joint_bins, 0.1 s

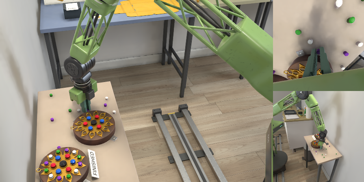R joints 7 54 102 0 25 9, 874 -93 8, 0 0 -100, -28 -96 0, 11. Torso joints 696. Camera 370 680 839, 27 -73 -63, -94 -34 0

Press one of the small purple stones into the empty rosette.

128 124 129 128 131 128 0 128
